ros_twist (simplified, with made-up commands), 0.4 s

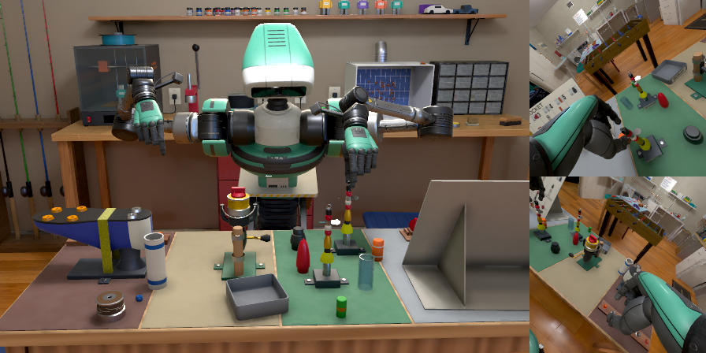R 395 -313 243, -5 16 -99, 96 26 0, 16, tips 15 25 125, 15 69 126, 6 44 74, -10 40 66, -21 39 59. L 519 188 192, 10 -6 -99, -99 -10 -10, 13, tips 15 -27 124, 15 -66 125, 6 -43 74, -10 -40 66, -21 -39 60. Base. Camera 1652 20 545, -96 -4 -29, -4 100 -1

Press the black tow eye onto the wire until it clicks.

right_twist: {linear: {x: 0.000, y: 0.000, z: 0.000}, angular: {x: 0.00, y: 0.00, z: 0.00}}
right_gripper: {position: 0.016}
right_thumb: {thumb_x: 0.000, thumb_y: 0.000, thumb_z: 0.000}
right_index: {index_x: 0.000, index_y: 0.000, index_z: 0.000}
right_middle: {middle_x: 0.000, middle_y: 0.000, middle_z: 0.000}
right_ring: {ring_x: 0.000, ring_y: 0.000, ring_z: 0.000}
right_little: {little_x: 0.000, little_y: 0.000, little_z: 0.000}
left_twist: {linear: {x: -0.002, y: -0.001, z: 0.001}, angular: {x: -0.03, y: 0.02, z: 0.15}}
left_gripper: {position: 0.011}
left_thumb: {thumb_x: 0.000, thumb_y: 0.000, thumb_z: 0.000}
left_index: {index_x: 0.000, index_y: -0.002, index_z: 0.002}
left_middle: {middle_x: 0.000, middle_y: 0.000, middle_z: 0.000}
left_ring: {ring_x: 0.000, ring_y: 0.000, ring_z: 0.000}
left_little: {little_x: 0.000, little_y: 0.000, little_z: 0.000}
cmd_vel: {linear: {x: 0.000, y: 0.000}, angular: {z: 0.000}}
